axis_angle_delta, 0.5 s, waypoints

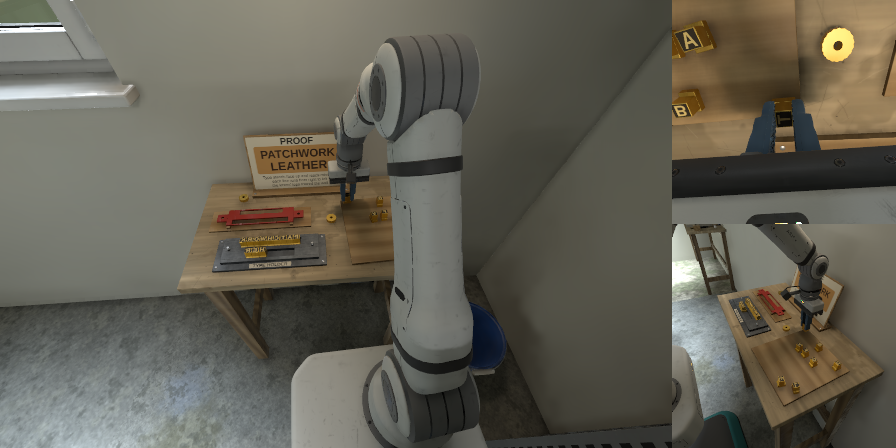R 591 39 848, 1 0 -100, 0 100 0, 15. Camera 1 141 1419, 64 -7 -76, -11 -99 0

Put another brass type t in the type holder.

position: -4.2 5.6 3.6; rotation: 0.00 0.00 1.00 22.5; gripper: 0.0
